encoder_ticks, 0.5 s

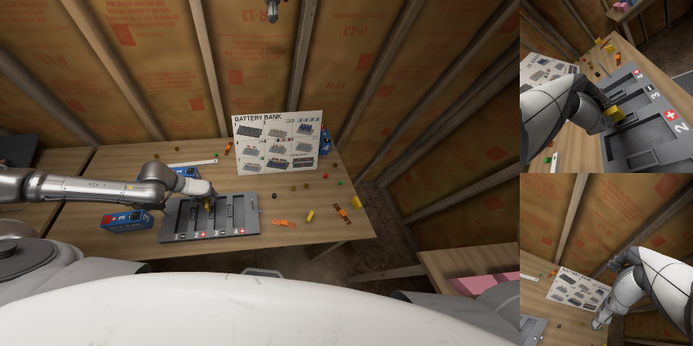R joints 117 42 -65 86 -95 98 -111, 561 30 676, 0 0 -100, 100 0 0, 104, tips 9 -10 133, 25 112 135, 7 113 135, -11 113 131. L joints 40 78 -88 130 50 -21 -2, 411 251 107, 1 -1 -100, -28 96 -1, 9, tips 16 -37 134, 26 -61 135, 7 -63 135, -11 -47 60. Torso joints 921. Base. Head 5 55. Camera 128 9 759, 57 5 -82, 9 -100 0
3381,2526,1308,3023,970,3159,784,104,9,-10,133,25,112,135,7,113,135,-11,113,131,2507,2934,1048,3521,2615,1807,2029,9,16,-37,134,26,-61,135,7,-63,135,-11,-47,60,921,0,0,2048,2109,2675

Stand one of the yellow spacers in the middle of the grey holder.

3381,2526,1308,3023,970,3158,784,104,9,-10,133,25,112,135,7,113,135,-11,113,131,2540,2917,992,3510,2663,1821,1937,0,18,-56,127,24,-51,132,6,-55,132,-11,-46,61,922,0,0,2048,2110,2675
